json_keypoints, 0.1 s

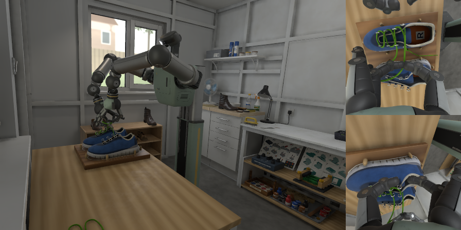R 484 -47 917, -32 28 -91, -95 -10 30, 15, tips 0 -17 129, 23 103 129, 0 16 131, -23 95 135. L 498 75 959, -3 -20 -98, -99 17 0, 0, tips 0 8 130, 23 -89 140, 0 -4 132, -23 -80 145. Base. Camera 821 1224 1216, -53 -83 -17, -85 53 5
{"right": {"points": [521.7, -80.2, 1025.9, 500.5, -44.9, 911.8, 466.8, -48.6, 922.5], "thumb": [0.0, -17.5, 128.7], "index": [23.0, 102.7, 128.9], "middle": [0.0, 15.7, 130.9], "ring": [-23.0, 95.4, 135.3]}, "left": {"points": [502.1, 99.0, 1076.8, 488.5, 76.3, 959.3, 508.2, 72.9, 959.3], "thumb": [0.0, 8.4, 130.2], "index": [23.0, -89.0, 140.1], "middle": [0.0, -4.5, 132.2], "ring": [-23.0, -79.9, 144.6]}, "base": [0.0, 0.0, 0.000]}

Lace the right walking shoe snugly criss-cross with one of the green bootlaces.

{"right": {"points": [521.6, -80.3, 1026.0, 500.3, -45.0, 911.9, 466.7, -48.7, 922.5], "thumb": [0.0, -18.0, 128.9], "index": [23.0, 102.9, 129.0], "middle": [0.0, 16.1, 130.9], "ring": [-23.0, 99.7, 131.7]}, "left": {"points": [504.1, 97.1, 1074.0, 490.5, 74.4, 956.5, 510.2, 71.0, 956.6], "thumb": [0.0, -2.1, 123.3], "index": [23.0, -89.2, 140.0], "middle": [0.0, 12.2, 120.4], "ring": [-23.0, -79.5, 144.8]}}
